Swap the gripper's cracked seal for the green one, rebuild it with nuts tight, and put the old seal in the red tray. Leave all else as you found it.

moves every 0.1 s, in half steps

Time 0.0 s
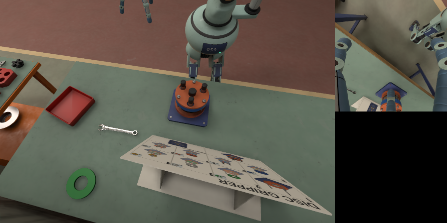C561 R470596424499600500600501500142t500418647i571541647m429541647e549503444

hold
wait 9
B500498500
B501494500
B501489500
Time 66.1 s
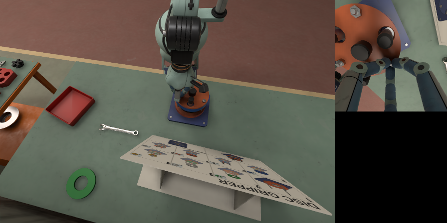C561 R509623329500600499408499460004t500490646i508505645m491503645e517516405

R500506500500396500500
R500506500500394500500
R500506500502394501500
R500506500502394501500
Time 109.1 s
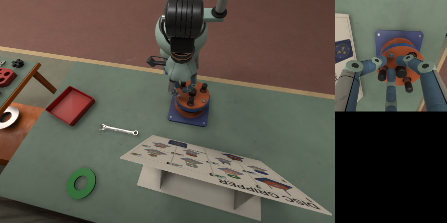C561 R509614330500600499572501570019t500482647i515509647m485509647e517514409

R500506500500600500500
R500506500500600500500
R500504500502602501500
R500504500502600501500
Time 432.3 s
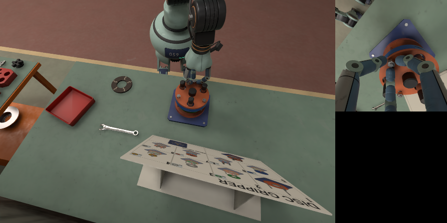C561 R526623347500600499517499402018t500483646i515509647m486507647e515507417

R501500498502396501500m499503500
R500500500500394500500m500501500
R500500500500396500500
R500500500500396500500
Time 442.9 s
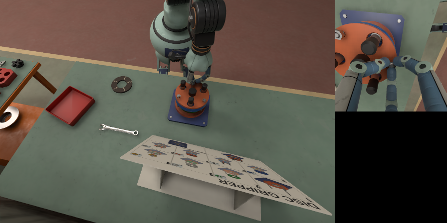C561 R526623347500600499568501573010t500488646i512506646m489507646e515508416

R500500500500604500500t500504499m504495498
R500500500500606500500
R500500500500606500500t500504498
R500500500500604500500
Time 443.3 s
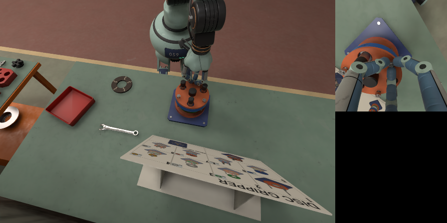C561 R525623347500600499600500503009t500488646i511506646m489507646e515508416

R501502498500604500500
R501502498500604500500
R500500500500604500500
R500500500500604500500
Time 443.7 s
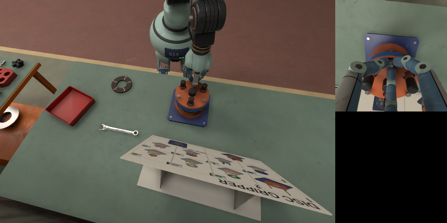C561 R526623347500600499573499432009t500488646i511506646m489506646e515508416

R501500498500606500500
R501500498500606500500
R498500499500604500500
R498502499500602500500
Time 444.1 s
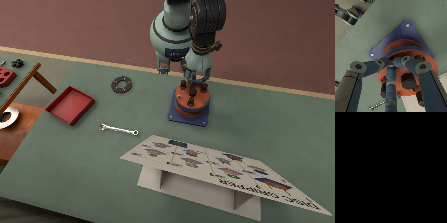C561 R526623347500600499503499400009t500488646i511506646m489506646e515508416

R500502500500604500500
R500502500500604500500
R500500500500606500500
R498500499500606500500
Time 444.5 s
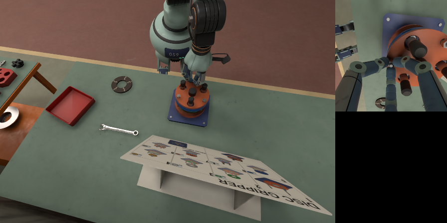C561 R526623347500600499432500427009t500488646i511506646m489506646e515508416

R498500499500604500500
R500502500499604502500i496498498m504498498
R500502500499604502500
R500500500500604500500
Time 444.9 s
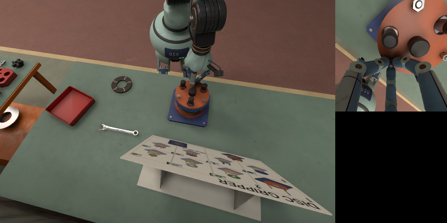C561 R526623347500600499400500496009t500487646i511506646m489506646e515508416

R498500499500606500500
R498502499500606500500
R500502500499602502500
R500500500499604502500
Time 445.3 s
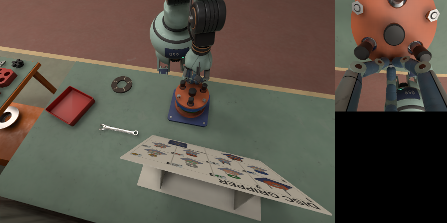C561 R526623347500600499427500568009t500488646i510506645m489506646e515508416

R498500499500596500500t500504498i498499499m503497498
R498500499500562500500t500501500i499499500m501499500
Rt500499500i501500500m499501500
R500502500t500496500i503501500m498502500
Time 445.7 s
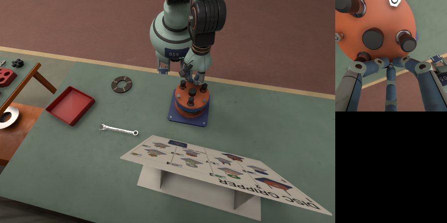C561 R526623347500600500465500594010t500487646i511506646m488507647e515508416

hold
Rm498501500
Ri501501500
Rt500499500
Ri501501500
Ri501501501
Ri501501501m499500500
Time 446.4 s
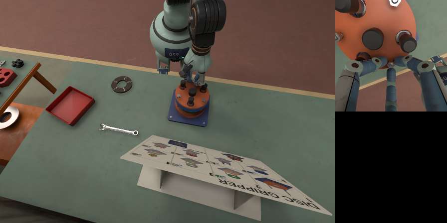C561 R525623347500600500465500594018t500483646i514508646m486508646e515508416

Ri501501501
hold
R500498500500474500500
R500496500500432500500
R500496500500404500500
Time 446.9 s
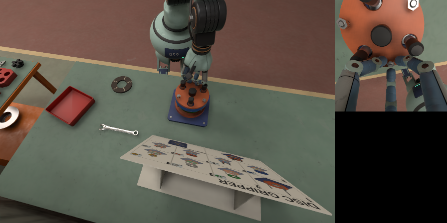C561 R526623347500600499436500577018t500483646i515508647m485508647e515508416

R500498500501396498500
R500500500501396498500i501500500
R499502497500396500500
R498502499500396500500i503501500
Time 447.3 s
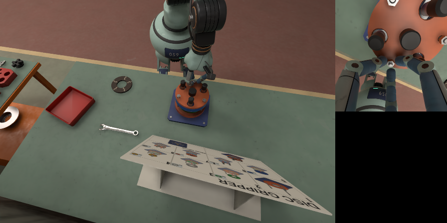C561 R525623347500600499400500509018t500483646i515509646m485508647e515508416

R500500500500396500500i501500500
R500500500501396498500
R500500500501396498500
R500500500500396500500
